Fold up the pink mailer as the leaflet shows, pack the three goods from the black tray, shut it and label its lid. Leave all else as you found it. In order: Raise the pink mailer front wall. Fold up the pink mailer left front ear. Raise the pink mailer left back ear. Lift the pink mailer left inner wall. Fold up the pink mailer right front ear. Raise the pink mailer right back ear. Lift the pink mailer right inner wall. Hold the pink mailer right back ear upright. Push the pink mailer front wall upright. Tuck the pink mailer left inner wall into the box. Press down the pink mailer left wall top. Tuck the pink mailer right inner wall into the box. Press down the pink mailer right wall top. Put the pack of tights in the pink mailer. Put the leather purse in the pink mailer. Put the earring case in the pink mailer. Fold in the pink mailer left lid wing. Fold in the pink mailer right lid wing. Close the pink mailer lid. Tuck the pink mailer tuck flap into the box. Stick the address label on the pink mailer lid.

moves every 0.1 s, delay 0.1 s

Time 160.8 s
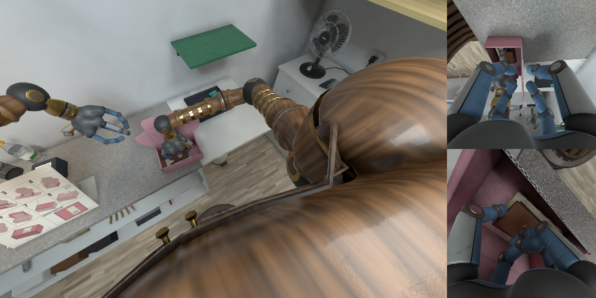C562 R438708349500600500409500458093t500447682i484500645m500559681r526500612e537615374 L385650349539590518412530538035t500528679i528500679m500472679r473500679e336565236

hold
hold
Rt500489499m500507500
Rt500490499m500509500
Rt500490499m500510500
R502499499t500490498m500505499
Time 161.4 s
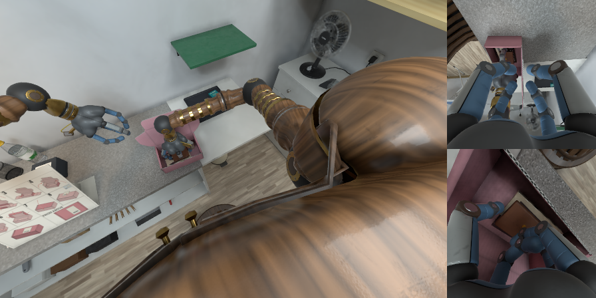C562 R438708350500600500409500458107t500438681i484500645m500565681r526500612e537615374 L385650349539590518412530538035t500528679i528500679m500472679r473500679e336565236

Rt500496498m500501499
Rt500501499m500499499
Rt500505499m500499499
hold
hold
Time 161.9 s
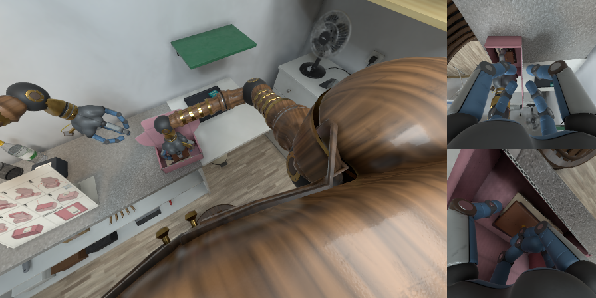C562 R438708349500600500409500458111t500436679i484500645m500567679r526500612e537615374 L385650349539590518412530538035t500528679i528500679m500472679r473500679e336565236

hold
hold
hold
Rt500501500
hold
R502499499
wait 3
R502473500
R506449501e506477511
R521450508e521474513
